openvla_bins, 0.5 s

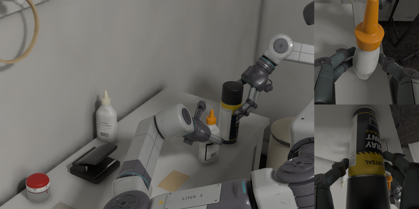R 233 7 1625, -61 79 9, 46 44 -77, 59, tips 0 -39 145, 12 37 146, -12 37 147. L 153 97 1542, 46 24 86, 80 30 -52, 36, tips 0 27 145, 12 -25 146, -12 -28 146. Camera 919, 2 -87 -49

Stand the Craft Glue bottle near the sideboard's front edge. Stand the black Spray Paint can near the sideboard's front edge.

128 128 128 128 128 128 142 128 107 131 128 145 130 128 145 130 128 128 128 128 128 128 97 128 146 132 128 112 131 128 112 131
